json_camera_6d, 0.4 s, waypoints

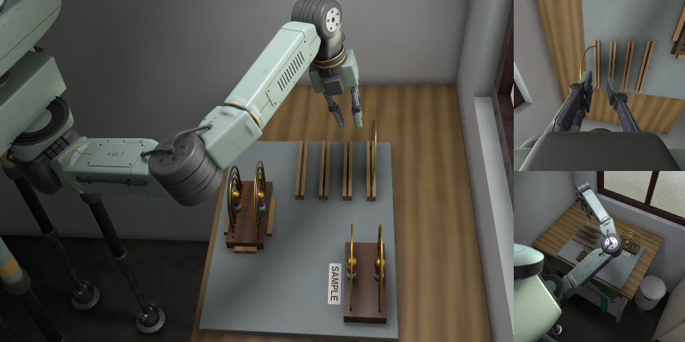R 185 -110 1318, 32 66 68, -94 14 31, 24. Base. Camera 1126, -10 -67 -74
{"arm": {"position": [0.185, -0.110, 1.318], "rotation": [-0.113, 0.740, -0.663, -0.940, 0.137, 0.314], "gripper": 0.024}, "base": [0.000, 0.000, 0.000]}

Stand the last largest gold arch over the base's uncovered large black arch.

{"arm": {"position": [0.233, -0.116, 1.339], "rotation": [-0.112, 0.740, -0.663, -0.936, 0.146, 0.322], "gripper": 0.024}, "base": [0.000, 0.000, 0.000]}
